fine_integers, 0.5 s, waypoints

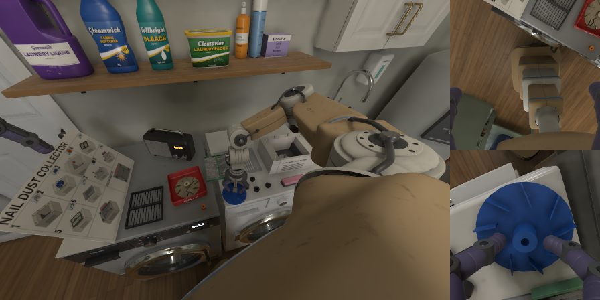R 302 -352 30, 0 0 -100, 81 59 0, 38, tips 0 -28 146, 0 27 146. L 398 95 486, 0 0 -100, 0 -100 0, 126, tips 0 75 146, 0 -74 147. Base. Head -45 44. Camera 74 -61 645, 51 -51 -70, -71 -71 0
30197,-35247,3012,14268,27956,37,3771,0,-2750,14596,0,2680,14628,39847,9508,48563,-31392,5,35,12610,0,7456,14601,0,-7407,14654,0,0,0,-7841,7687

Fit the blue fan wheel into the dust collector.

30234,-35269,2346,14196,28108,56,3274,0,-2250,14596,0,2276,14625,39791,9472,48585,-31396,13,40,12610,0,7457,14601,0,-7406,14654,-25,-35,-2,-7834,7683
